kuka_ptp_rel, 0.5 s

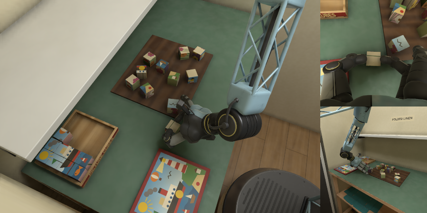R joints 19 65 38 132 -151 60 -131, 645 128 41, 65 -1 -76, 1 -100 2, 33, tips 0 -29 158, 30 111 168, 0 27 160, -30 111 168. Torso joints 615. Camera 482 459 738, 29 -45 -84, -83 -56 1

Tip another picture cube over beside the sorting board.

PTP_REL {A1 -2.24, A2 -2.91, A3 4.29, A4 -3.91, A5 22.31, A6 -1.95, A7 0.21}
GRIP(38.2)
SET_thumb({thumb_x 0.0, thumb_y -1.9, thumb_z -0.3})
SET_index({index_x 0.0, index_y 9.7, index_z -7.2})
SET_middle({middle_x 0.0, middle_y 1.6, middle_z 0.0})
SET_ring({ring_x 0.0, ring_y 8.9, ring_z -7.2})
SET_torso({t1 0.9})
